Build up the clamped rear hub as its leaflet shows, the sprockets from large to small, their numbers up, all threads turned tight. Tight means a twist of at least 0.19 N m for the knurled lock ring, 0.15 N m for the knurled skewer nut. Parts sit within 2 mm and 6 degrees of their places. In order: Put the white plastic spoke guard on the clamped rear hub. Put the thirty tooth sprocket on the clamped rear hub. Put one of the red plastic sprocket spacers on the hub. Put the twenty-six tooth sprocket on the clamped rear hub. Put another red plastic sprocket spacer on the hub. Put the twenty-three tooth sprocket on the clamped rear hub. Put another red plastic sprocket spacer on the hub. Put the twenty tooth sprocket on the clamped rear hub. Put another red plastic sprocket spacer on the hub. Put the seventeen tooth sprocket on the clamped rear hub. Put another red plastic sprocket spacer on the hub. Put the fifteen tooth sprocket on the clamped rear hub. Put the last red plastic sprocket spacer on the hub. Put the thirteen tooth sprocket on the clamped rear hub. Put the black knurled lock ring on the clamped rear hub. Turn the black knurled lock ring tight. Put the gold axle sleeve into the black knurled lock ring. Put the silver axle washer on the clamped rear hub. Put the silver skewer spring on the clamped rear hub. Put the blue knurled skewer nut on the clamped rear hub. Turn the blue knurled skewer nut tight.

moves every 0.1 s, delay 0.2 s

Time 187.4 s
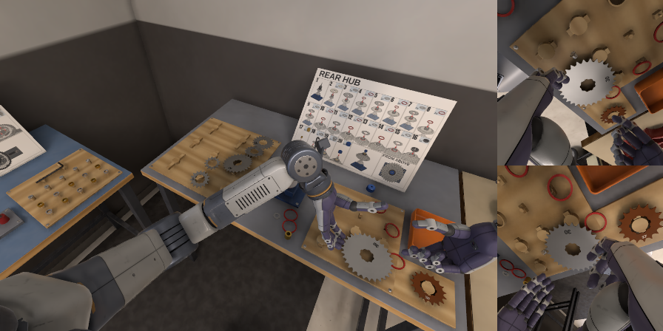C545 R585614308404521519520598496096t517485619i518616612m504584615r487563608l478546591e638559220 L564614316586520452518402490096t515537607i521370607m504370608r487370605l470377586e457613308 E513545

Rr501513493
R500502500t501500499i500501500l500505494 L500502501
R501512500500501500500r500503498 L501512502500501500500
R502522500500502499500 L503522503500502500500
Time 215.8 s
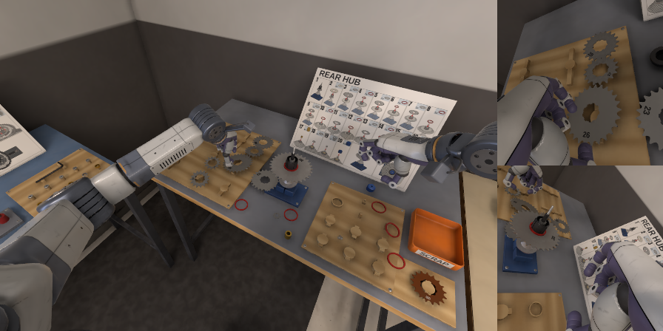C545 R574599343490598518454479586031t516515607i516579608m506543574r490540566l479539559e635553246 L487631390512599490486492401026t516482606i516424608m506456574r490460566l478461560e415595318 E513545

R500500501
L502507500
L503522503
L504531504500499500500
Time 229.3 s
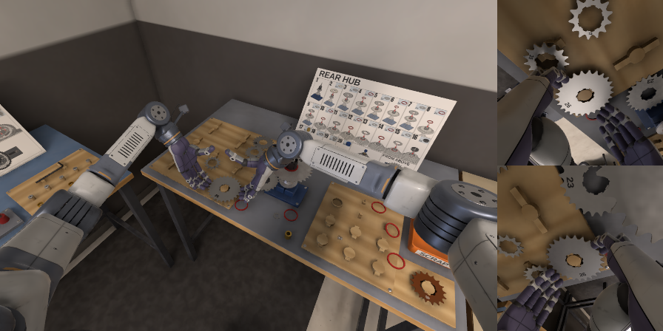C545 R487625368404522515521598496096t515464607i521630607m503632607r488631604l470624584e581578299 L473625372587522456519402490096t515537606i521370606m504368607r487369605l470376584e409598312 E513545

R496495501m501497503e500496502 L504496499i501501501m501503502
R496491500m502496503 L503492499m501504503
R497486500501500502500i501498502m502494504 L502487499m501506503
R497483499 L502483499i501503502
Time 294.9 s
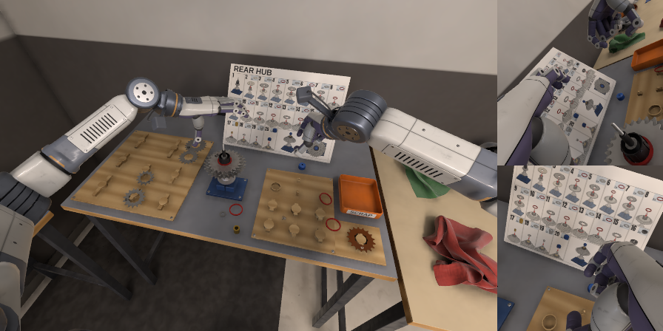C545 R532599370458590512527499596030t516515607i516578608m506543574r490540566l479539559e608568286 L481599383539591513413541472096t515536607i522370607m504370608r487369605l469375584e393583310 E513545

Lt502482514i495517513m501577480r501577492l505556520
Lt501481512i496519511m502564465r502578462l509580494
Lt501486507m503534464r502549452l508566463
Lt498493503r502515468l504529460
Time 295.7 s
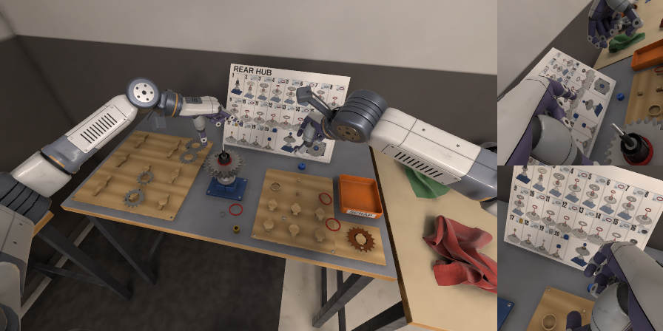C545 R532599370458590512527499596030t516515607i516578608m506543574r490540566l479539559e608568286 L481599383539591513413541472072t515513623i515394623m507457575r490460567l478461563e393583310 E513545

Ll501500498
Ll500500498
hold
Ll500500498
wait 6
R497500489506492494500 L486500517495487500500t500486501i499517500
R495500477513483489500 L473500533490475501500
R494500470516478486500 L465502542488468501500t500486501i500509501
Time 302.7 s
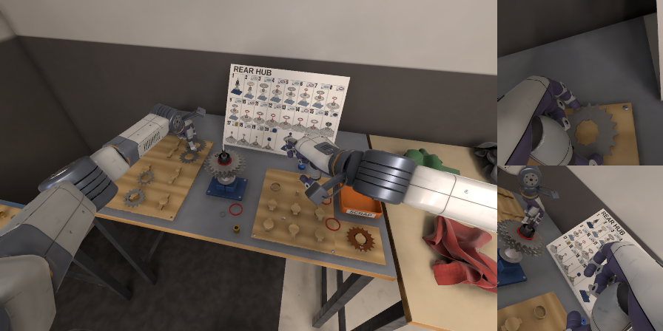C545 R527599347482591537459459582030t516515607i516578608m506543574r490540566l479539559e621566273 L448644428521598503517499401044t517492622i515411624m507456574r490460566l479461559e418586324 E513545

hold
hold
L499495499t496503500e493496499
L499483498
L500465495t498502500
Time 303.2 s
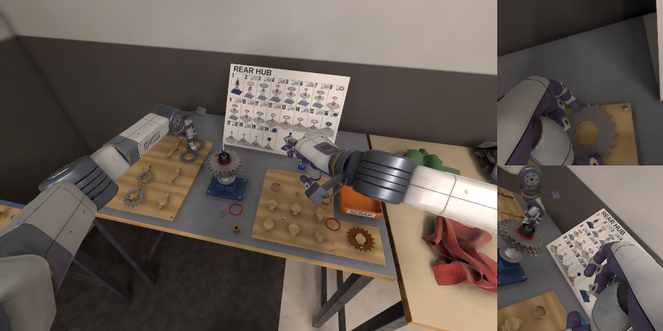C545 R527599347482591537459459582030t516515607i516578608m506543574r490540566l479539559e621566273 L448644427522598502517498401044t517493623i515411624m507456574r490460566l479461559e418586324 E513545

L502458490t501501500
L501468492
L501486496
hold
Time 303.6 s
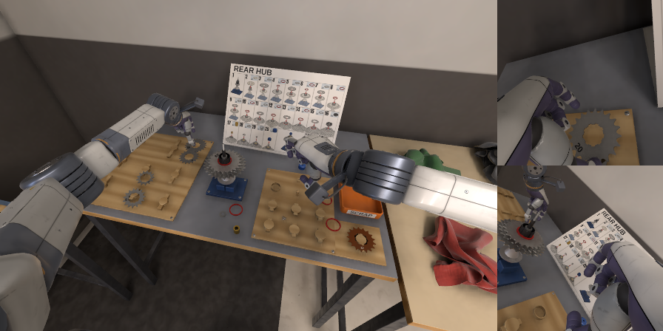C545 R527599347482591536459460582030t516515607i516578608m506543574r490540566l479539559e621566272 L448633425521598502517499402047t514496623i515411624m507456574r490460566l479461559e411583322 E513545

hold
hold
hold
L501500500500489500500
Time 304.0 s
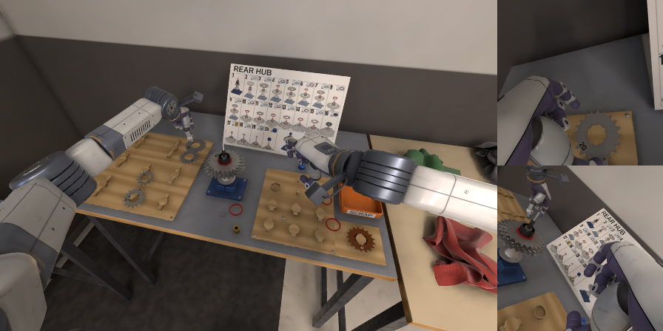C545 R527599347482591536459460582030t516515607i516578608m506543574r490540566l479539559e621566272 L448630424521598502517499402047t515496623i515411624m507456574r490460566l479461559e410582321 E513545

L503501501500478500500
L504501501500471500500
L504500501500470501500
L504500500500471501500e521498510
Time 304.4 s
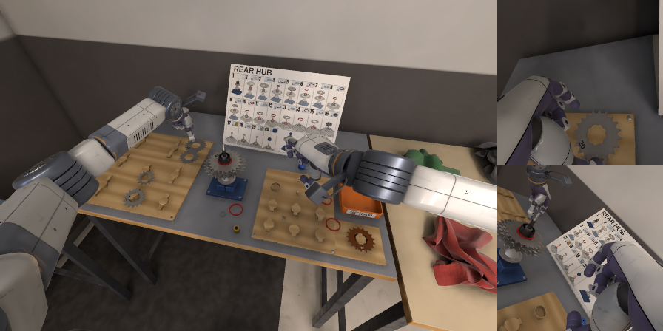C545 R528599347482591536459459582030t516515607i516578608m506543574r490540566l479539559e621566272 L448630424521598504526498404047t515496623i515411624m507456574r490460566l479461559e411582322 E513545

L504500500500472500500e522496510
L501500500500482500500
L501500501500493500500
hold
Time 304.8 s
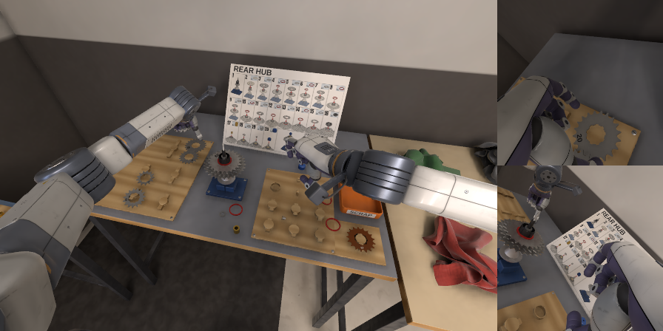C545 R527599347482591536459460582030t516515607i516578608m506543574r490540566l479539559e621566272 L450630425517598513566499425047t515496623i515411624m507456574r490460566l479461559e419582325 E513545

hold
hold
L497515503
L494529505
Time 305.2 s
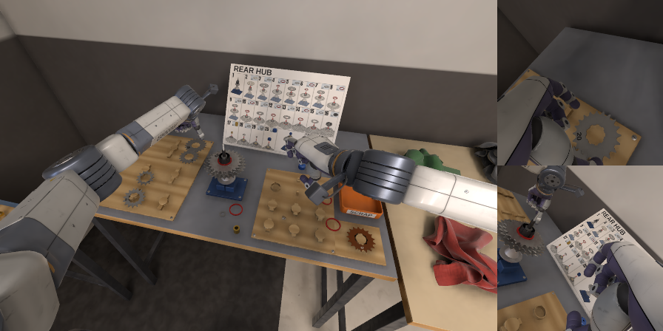C545 R527599347482591536459460582030t516515607i516578608m506543574r490540566l479539559e621566272 L450630425516598514571499430047t515496623i515411624m507456574r490460566l479461559e421582326 E513545

L494534505499499501500
L496525504
L498518502
L499513501
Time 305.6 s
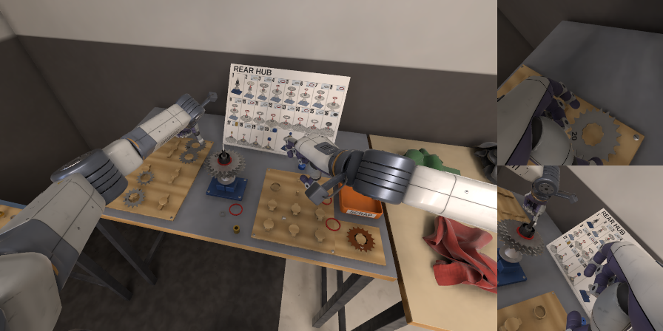C545 R527599347482591536459460582030t516515607i516578608m506543574r490540566l479539559e621566272 L448639426515598514571499430047t515496623i515411624m507456574r490460566l479461559e424584326 E513545

L500510500
L500507500
hold
hold
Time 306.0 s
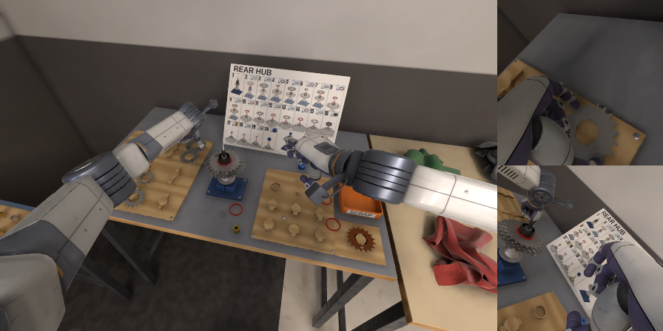C545 R527599347482591536459459582030t516515607i516578608m506543574r490540566l479539559e621566272 L448645427515598513571499430047t515496623i515411624m507456574r490460566l479461559e427586326 E513545

Lt499500500
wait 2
L500504500t500496496i500505493
L500505500t500495493i500505492
Lt500495493i500504494
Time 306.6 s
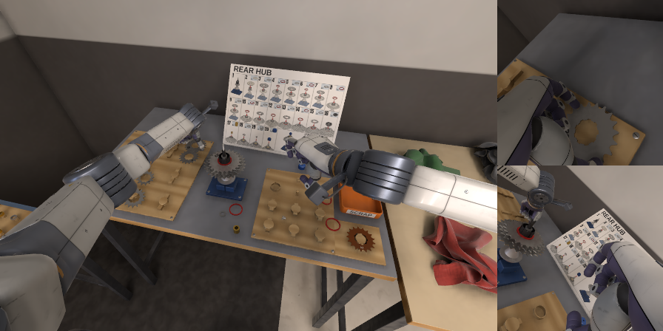C545 R527599347482591537459459582030t516515607i516578608m506543574r490540566l479539559e621566273 L448645427515598514571499430047t515496623i515411624m507456574r490460566l479461559e427586326 E513545

Lt500494501i501507502
Lt500489504i502516503m500500498r500500498l500500498
Lt500482503i502522500m500500497r500500497l501500497
Lt501481500i502522498m500500497
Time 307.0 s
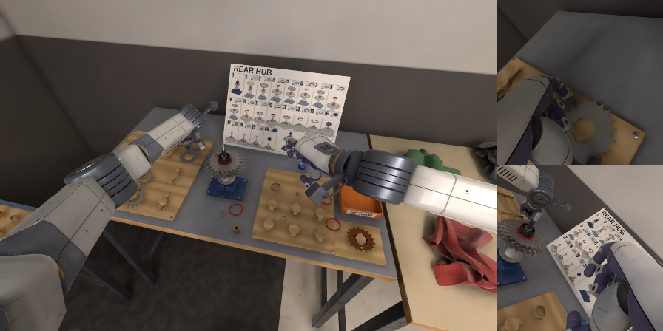C545 R527599347482591536459460582030t516515607i516578608m506543574r490540566l479539559e621566272 L448646427515598513572499430047t515495617i515409617m507456574r490460566l479461559e427586326 E513545

Lt500480498i501521496m500500497r500500497l501499497
Li502521496m500500497r500500497
Lm500500497l500500498
Lm500500497r500500497l500500498
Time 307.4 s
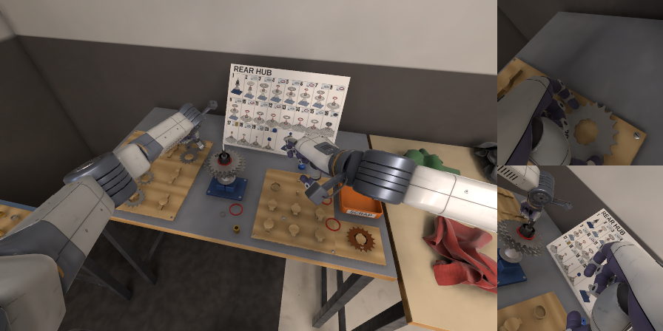C545 R527599347482591537459459582030t516515607i516578608m506543574r490540566l479539559e621566273 L447645427515598513571498430045t515494621i515412620m507456570r490460562l479460556e427586326 E513545

L501503502
L502502505m500500497r500499497l500499498
L502499509501500500500
L503496512
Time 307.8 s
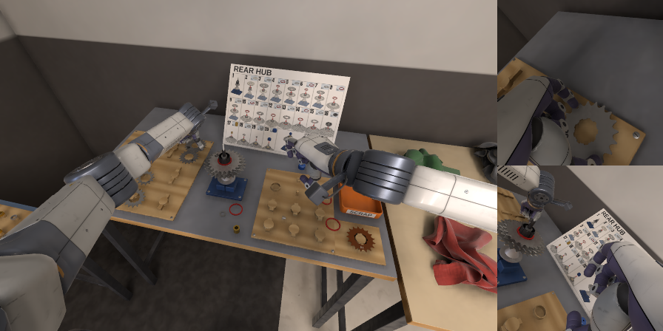C545 R527599347482591537459459582030t516515607i516578608m506543574r490540566l479539559e621566273 L448645428515598513571498430044t515493622i515411620m507456566r490460559l479460553e427586326 E513545

L503489511m500499498r499499499l500499499
L504479509
L505471501500501501500
L509468490500504500500r500499499
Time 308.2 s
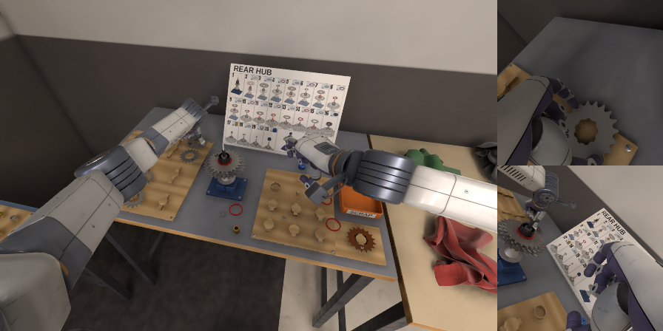C545 R527599347482591536459460582030t516515607i516578608m506543574r490540566l479539559e621566272 L449643431516598514571498430045t516493622i515411620m507456564r490459557l478459552e432584328 E513545

L513467479500507500500e463498492
L517465469500509500500
L520463464500511500500
L521463462500511500500
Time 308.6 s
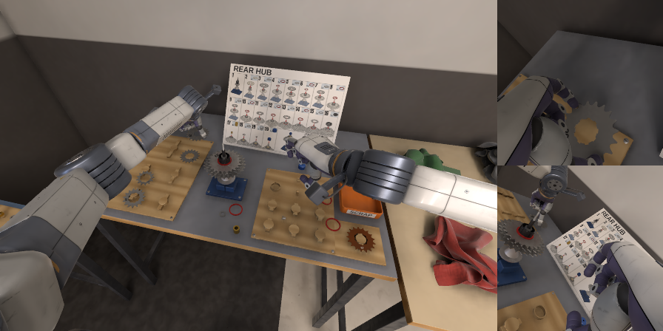C545 R527599347482591536459460582030t516515607i516578608m506543574r490540566l479539559e621566272 L453630426516598513567499426045t516493622i515411620m507455563r490458556l478458551e425582327 E513545

L521463463499511500500
L522463464499510499500
L521463464499511499500e483489496
L521463463499511500500e486488497
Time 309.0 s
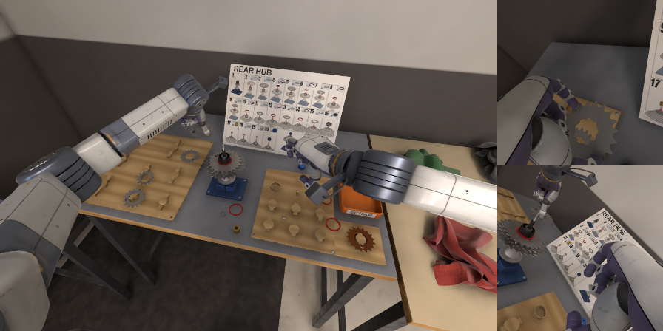C545 R527599347482591536459459582030t516515607i516578608m506543574r490540566l479539559e621566272 L461615411517598511555500417045t516493622i515411620m507455563r490458556l478458551e412580323 E513545

L522463462499512500500e489488498
L523465461499513500500e491490498
L524471460499512500500e493492499
L526478456499510500500
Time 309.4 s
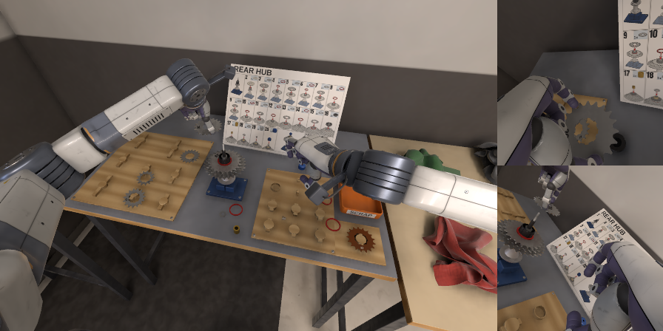C545 R527599347482591536459459582030t516515607i516578608m506543574r490540566l479539559e621566272 L470601396519598508542499409045t516493622i515411620m507455563r490458556l478458551e406577322 E513545

L525490457499509500500t498482496i502522497
L523502461499508499500
L516515472499506499500
L508524486
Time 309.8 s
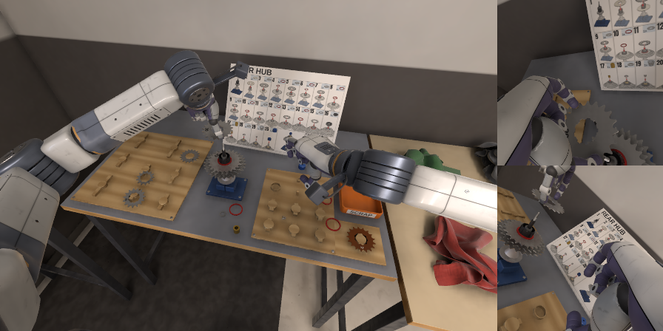C545 R527599347482591536459460582030t516515607i516578608m506543574r490540566l479539559e621566272 L479593379520598505529499404045t515493622i515411620m507455563r490458556l478458551e404574322 E513545

L502529496
L500531500
L499524500
L500512500500501500500
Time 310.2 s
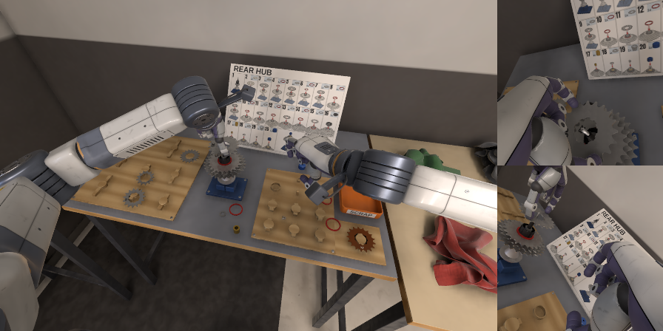C545 R527599347482591536459459582030t516515607i516578608m506543574r490540566l479539559e621566272 L482601374520598504525499403044t515492622i515410620m507455563r490458556l478458551e404579320 E513545

L500503500
hold
hold
L499502502494500499500
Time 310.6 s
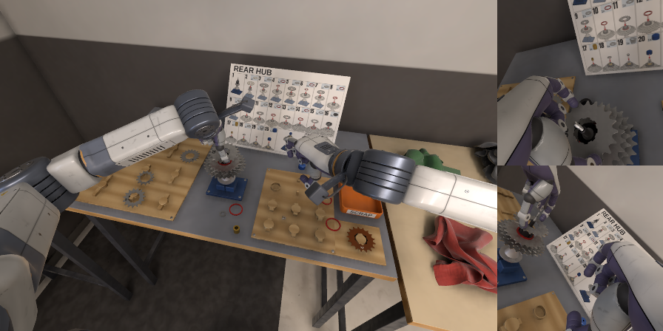C545 R527599347482591536459459582030t516515607i516578608m506543574r490540566l479539559e621566272 L482608374520598504524498403044t515492622i515410620m507455563r490458556l478458551e403582318 E513545

L499504503488500498500
L499504504485500497500e505495505
L499504504486500498500
L499504503491500499500
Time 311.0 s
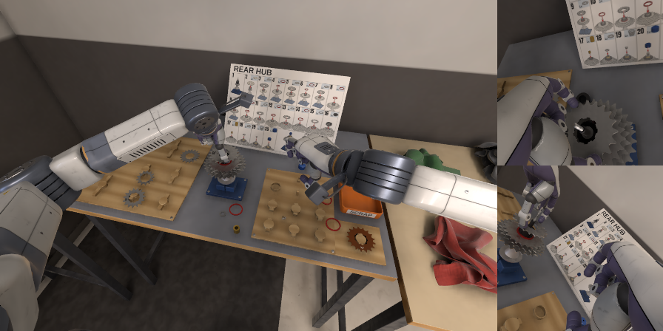C545 R527599347482591536459459582030t516515607i516578608m506543574r490540566l479539559e621566272 L482608374522598496524490403044t515492622i515410620m507455563r490458556l478458551e404582319 E513545

L500504501
L500503499
L500502497
L500501497
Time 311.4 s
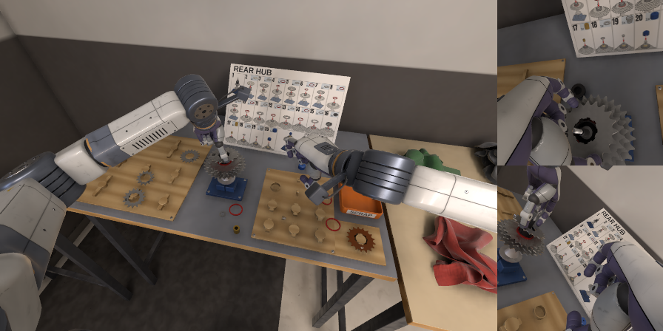C545 R527599347482591536459460582030t516515607i516578608m506543574r490540566l479539559e621566272 L482610375523596483524477406044t515492622i515410620m507455563r490458556l478458551e406581320 E513545

L500500497501500500500
L501501498504500501500
L501501497507500502500
L501501497509500503500
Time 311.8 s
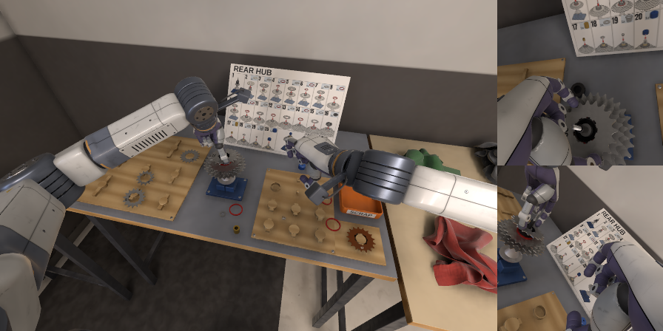C545 R527599347482591536459460582030t516515607i516578608m506543574r490540566l479539559e621566272 L482611374523596484524478405044t515491622i515410620m507455563r490458556l478458551e405581319 E513545

L501501498509500502500
L501502498509500502500
L500502499507500502500t500484496i502524497
L500502500504500501500
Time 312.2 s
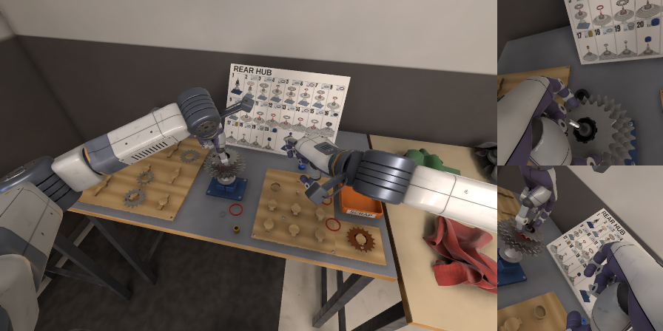C545 R527599347482591536459460582030t516515607i516578608m506543574r490540566l479539559e621566272 L482612373520598496525490404044t515491622i515409620m507455563r490458556l478458551e404582318 E513545

L500504501
L500506500
L500507500
L500505500
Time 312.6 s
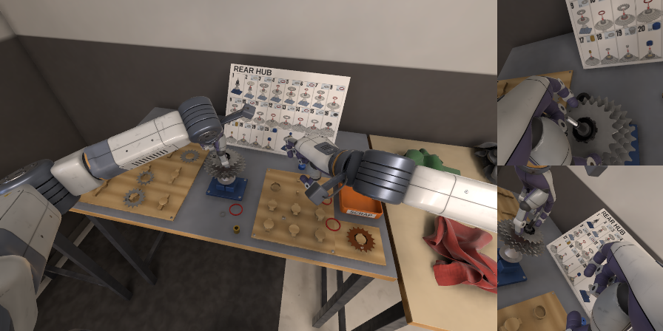C545 R527599347482591536459459582030t516515607i516578608m506543574r490540566l479539559e621566272 L482613374519598501525496403044t515491622i515410620m507455563r490458556l478458551e403583318 E513545

hold
hold
hold
Lt499492499i501512500
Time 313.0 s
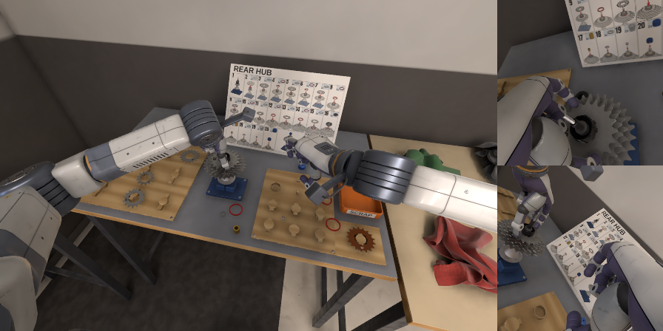C545 R527599347482591536459460582030t516515607i516578608m506543574r490540566l479539559e621566272 L482614373519598501525496403044t515491622i515410620m507455563r490458556l478458551e403584317 E513545

L500499501t499500500i500499500
Lt500502502i500497504
L500499500t498502502
Lt501502502i500497504m500500501r500500501l500500501
Lt501500500
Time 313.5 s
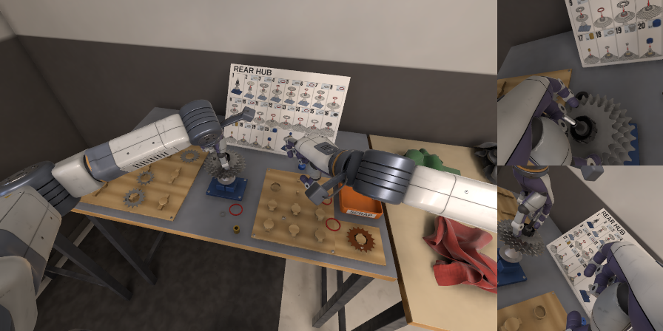C545 R527599347482591536459460582030t516515607i516578608m506543574r490540566l479539559e621566272 L482614374519598501525496403045t514492623i515408621m507455563r490458556l478458551e403584317 E513545

hold
hold
Li500501500
L500501500
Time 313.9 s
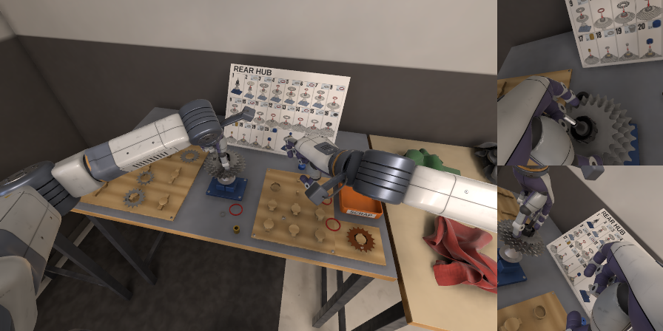C545 R527599347482591536459459582030t516515607i516578608m506543574r490540566l479539559e621566272 L482614374519598501525496403048t515493624i515405625m507455564r490458557l478458552e403584317 E513545

Li500502500
hold
L500501500
hold
hold
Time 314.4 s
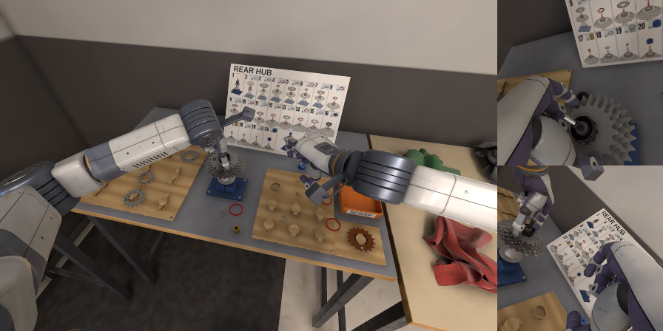C545 R527599347482591536459459582030t516515607i516578608m506543574r490540566l479539559e621566272 L482614374519598501525496403048t515493624i515406625m507455564r490458557l478458552e403584317 E513545

R513514495495505502500t500502500i500498500 L500494500
R525527491489511503500t501505500i501495499m500500498r500500498l500500499 L500486499
R533536488486514504500t500502500i500498500m500501500r499500500l501500500 L501472499501501500500
R533534489486513503500t500500499i500501500m500500501r500500501l500500501 L499463499501502501500t500502501i500501501m500501505r500500502l500500502e498483506
R533535489486513503500r500500501 L487463499504507501500t500503501i500502501m500500506r500503504l501503503
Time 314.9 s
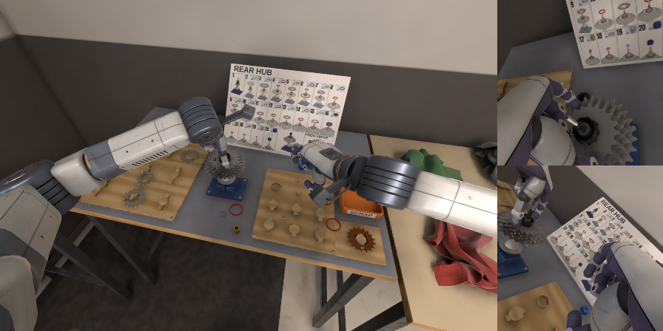C545 R532604345483593531466465587027t516517607i516576607m506543573r490540566l479539559e623568269 L482612373519598501525496403047t515493624i515406625m507455564r490458557l478458552e403583318 E513545

R533535489486514503500 L474470498507514501500m500500506r500502506l500501503
R532535488486514503500 L461479497510522500500t500502500i500502500m500500505
R532534488486514503500e508501484 L453482496511527500500m500501504r500499503l500500502
R532534488486513503500 L450484495512529500500r500500502
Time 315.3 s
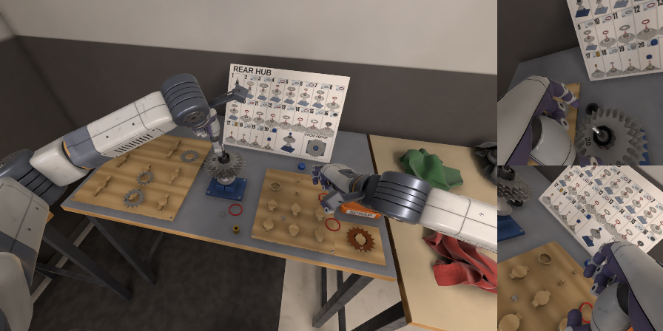C545 R545619340482597516485481597028t516517606i516577607m506543574r490540566l478539560e626572261 L477599373518598504515501401049t515496625i515408626m507456570r490460561l478460555e397576316 E513545

R531532489487512502500 L450485495513529500500r500500502
R521522493492508501500 L455489496514529500500m500500501r500500502l501500502
L459494496513528501500
L463501497512525500500
